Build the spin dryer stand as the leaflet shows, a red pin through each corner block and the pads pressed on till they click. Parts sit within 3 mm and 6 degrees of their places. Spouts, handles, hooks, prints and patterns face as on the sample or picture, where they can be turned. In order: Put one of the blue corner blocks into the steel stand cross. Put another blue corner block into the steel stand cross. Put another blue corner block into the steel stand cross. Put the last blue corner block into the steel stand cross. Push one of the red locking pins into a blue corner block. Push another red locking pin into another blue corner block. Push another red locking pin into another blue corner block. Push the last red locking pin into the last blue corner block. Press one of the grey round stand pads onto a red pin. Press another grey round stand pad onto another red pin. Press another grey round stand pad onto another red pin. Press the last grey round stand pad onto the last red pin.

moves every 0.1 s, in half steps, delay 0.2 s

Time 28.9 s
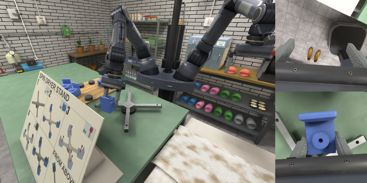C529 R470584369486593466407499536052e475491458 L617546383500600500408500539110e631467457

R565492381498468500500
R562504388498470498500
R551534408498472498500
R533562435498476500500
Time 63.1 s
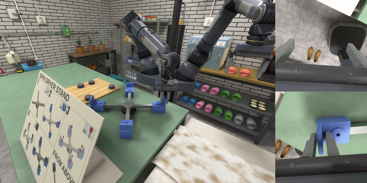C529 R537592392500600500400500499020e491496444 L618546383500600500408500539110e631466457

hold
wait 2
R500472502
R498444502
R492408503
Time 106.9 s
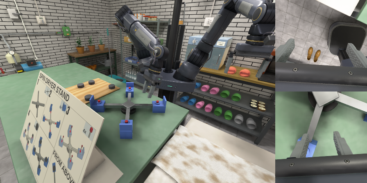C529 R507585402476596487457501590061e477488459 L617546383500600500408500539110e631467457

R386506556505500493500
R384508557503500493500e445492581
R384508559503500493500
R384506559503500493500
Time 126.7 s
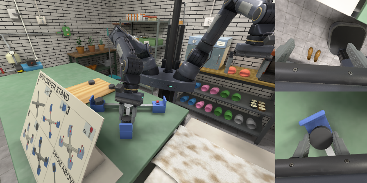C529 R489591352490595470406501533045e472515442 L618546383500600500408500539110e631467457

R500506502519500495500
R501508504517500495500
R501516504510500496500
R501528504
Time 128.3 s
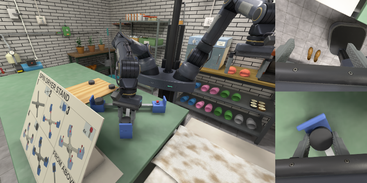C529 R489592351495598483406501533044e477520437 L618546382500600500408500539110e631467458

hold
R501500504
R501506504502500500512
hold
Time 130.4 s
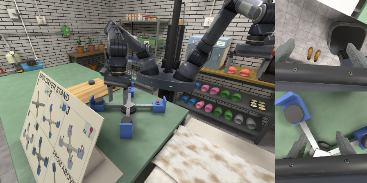C529 R474578374496599487406501533061e459503460 L617546383500600500408500539110e631467457

R428516610e457480589
R429516608506500497500e466480587
R430516610e475478588
R430516610506500499500e481480587
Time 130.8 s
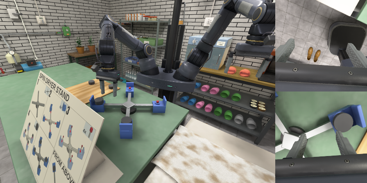C529 R459581396497599489406501533061e450498479 L617546383500600500408500539110e631467457

R431516607e488482581
R430516610506500499500e494482580
R429514608e499484575
R428516610506500499500e501486573
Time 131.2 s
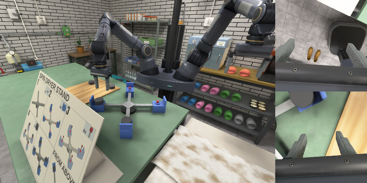C529 R445585419498600492406501533061e448493497 L617546383500600500408500539110e631467457

R431516607e503490566
R430516610504500499500
R430514610504500499500
R430514610506500499500
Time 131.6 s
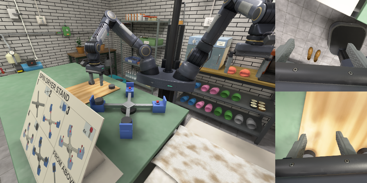C529 R430588441499600495406500533061e448491511 L617546383500600500408500539110e631467457

R434514601
R442512589504500499500e499508541
R457508568
R470506548
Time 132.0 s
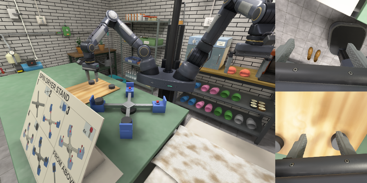C529 R416592462500600498406500533061e450491521 L617546383500600500408500539110e631466457

R486502523502500500500
hold
R502498502
hold
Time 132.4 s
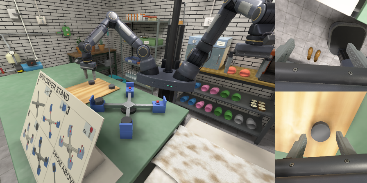C529 R410593471501600500406501533061e449492524 L617546383500600500408500539110e631466457

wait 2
R502498500
R504498499
R504498499
hold
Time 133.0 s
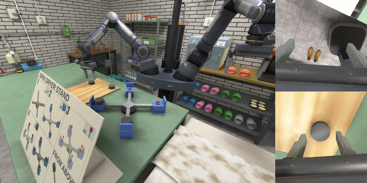C529 R410593471501600500406500533061e449491524 L617546383500600500408500539110e631466457

hold
hold
R502518502
R503538504500502502500
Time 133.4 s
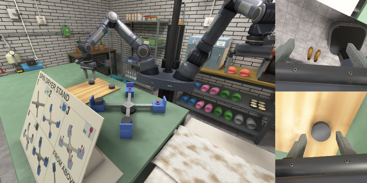C529 R411593470501600500406500533061e449491523 L617546383500600500408500539110e631466457

R502544502
R502534502
R502518502
hold
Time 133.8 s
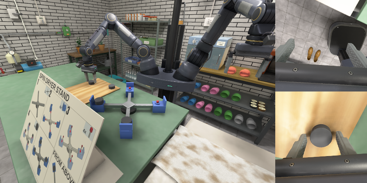C529 R411600470500600500406500534061e446495522 L617546383500600500408500539110e631466457

R502500502498500500500
R500498500498500500460
R500498500500500500460
R502498502500500500460
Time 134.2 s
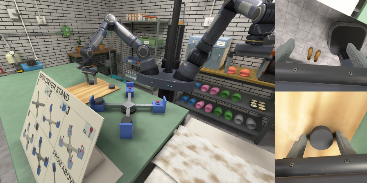C529 R411602471500600500406500534061e446495523 L617546383500600500408500539110e631466457

R502498502
hold
R500498502500500500460
R502498502500500500490
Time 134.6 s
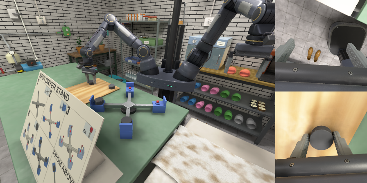C529 R411601471500600500406500534044e446495522 L617546383500600500408500539110e631466457

R502498502500500500490
R502498502500500500490
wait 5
R504476499
R513454494498500500500
R545448478496500503500
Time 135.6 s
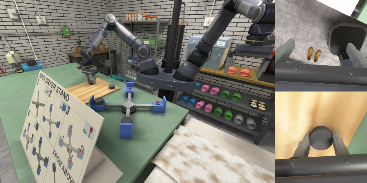C529 R411601471500600500406500534044e447495522 L617546383500600500408500539110e631466457

R577458464496500503500e538460495
R601464450494500501500e539460489
R608468447494500501500e536462486
R614470446494500501500
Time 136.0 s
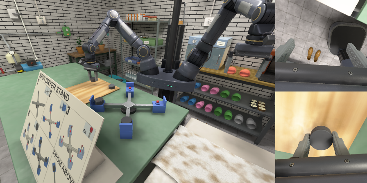C529 R422592465498600498406499534044e454486521 L617546383500600500408500539110e631467457

R612472446494500501500
R612472446494500501500
R612470446494500501500
R612470446494500499500
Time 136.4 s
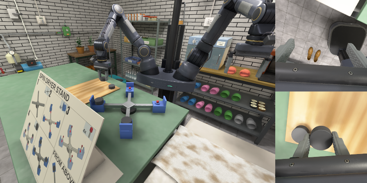C529 R445586453497600493406499534044e462479517 L617546383500600500408500539110e631467457

R612470446494500499500e505494473
R612472446494500501500e498500464
R608476447494500501500e494506454
R597496453494500501500
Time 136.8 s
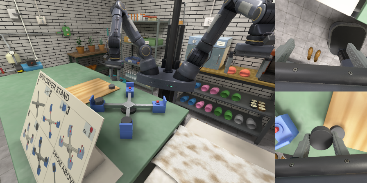C529 R468580442496599490406500534044e464477510 L617546383500600500408500539110e631466457

R582518459
R550534475496500501500
R523538490
R504524501
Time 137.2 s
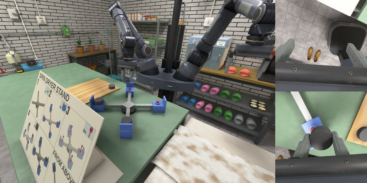C529 R487581432495599487406500534044e461480498 L617546383500600500408500539110e631467457

R500508502
hold
hold
hold
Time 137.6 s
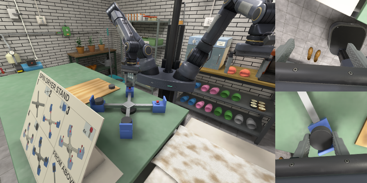C529 R488585431495599486406500534044e460481495 L617546383500600500408500539110e631467457

hold
R498500502
hold
R498500502
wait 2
R501508506
R503518508500498498500
R503522508
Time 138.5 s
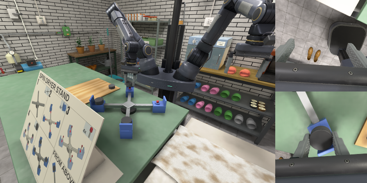C529 R488586432495599486406500534044e460482495 L617546383500600500408500539110e631467457

R503518504
R501514504
R500508502
R500504498
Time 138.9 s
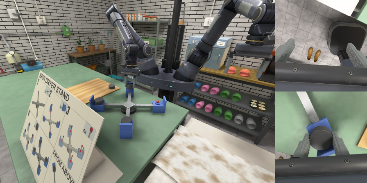C529 R488590432496599486406501533044e458483493 L617546383500600500408500539110e631467457

R499502492
R497502494510500498500
R500504500517500495500
R500504500519500493500
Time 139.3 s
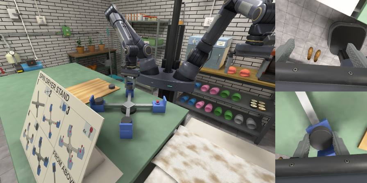C529 R488591431496599488406500533044e457485491 L617546383500600500408500539110e631467457

R500506502515500495500
R501512504510500496500e485520482
R501518504e487518486
R501526504e490518488
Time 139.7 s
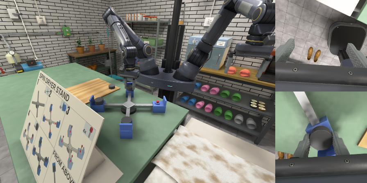C529 R488592431500600499406500533044e455489487 L617546383500600500408500539110e631466457

R501534504
R499534504
R499532504
R499520504
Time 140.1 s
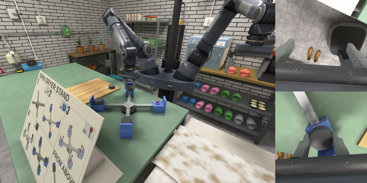C529 R488592431500600499406500533044e454489486 L618546383500600500408500539110e631466457

R499508504
R499498504
R499492504
R501490504
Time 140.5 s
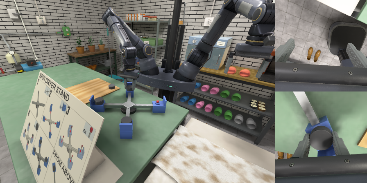C529 R488592431500600499406500533044e455489487 L618546383500600500408500539110e631467457

hold
hold
hold
R500498502
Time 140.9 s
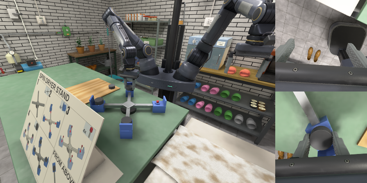C529 R488592431500600500406500534044e455489487 L617546383500600500408500539110e631467457

R500502502500500500513
hold
hold
hold
hold
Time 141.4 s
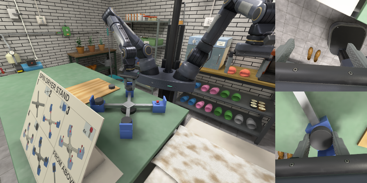C529 R488592432500600500406500534053e455489487 L617546383500600500408500539110e631467457

hold
hold
hold
R502500502
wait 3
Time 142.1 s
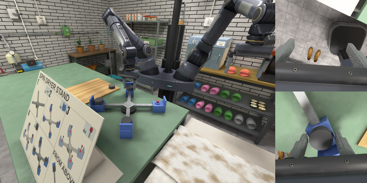C529 R488592431500600500406500534057e455489487 L617546383500600500408500539110e631467457

R498478502
R493456507500500500504
R471442521
R448446538e516468578
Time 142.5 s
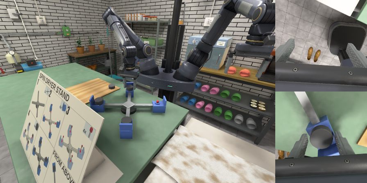C529 R487588432500600500406500534057e456486490 L617546383500600500408500539110e631467457

R420466553e515472587
R405490563e516478580
R400504566e518482568
R400510566e516486556
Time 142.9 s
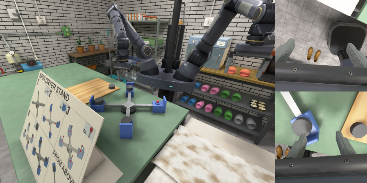C529 R473581441501600499406501534061e459480506 L617546383500600500408500539110e631467457

R416528555e502500536
R437546544e482516515
R464550527
R484540513500500502500
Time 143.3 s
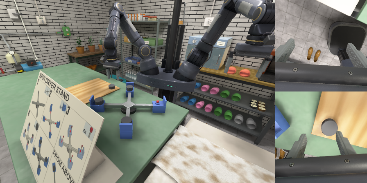C529 R455586452501600500406501534061e460480515 L617546383500600500408500539110e631467457

R498522502
hold
hold
hold
